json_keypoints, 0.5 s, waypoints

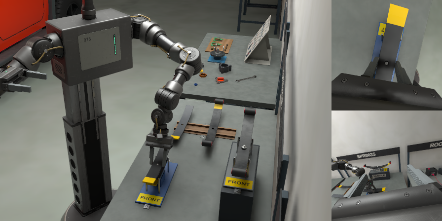R 435 -428 574, 75 66 -7, 66 -75 6, 110. L 565 -3 112, 20 -28 -94, -81 -59 0, 46. Camera 1709 -863 1169, -69 54 -49, 62 78 0
{"right": {"points": [345.5, -507.4, 582.5, 392.3, -379.9, 570.1, 478.4, -476.9, 578.1]}, "left": {"points": [540.4, 31.0, 224.6, 538.4, -22.0, 112.1, 591.2, 16.8, 111.9]}}

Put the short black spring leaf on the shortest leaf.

{"right": {"points": [344.6, -507.3, 582.7, 391.6, -379.8, 570.3, 477.6, -477.0, 578.3]}, "left": {"points": [539.9, 31.6, 198.5, 542.0, -18.5, 86.0, 586.7, 14.3, 85.9]}}
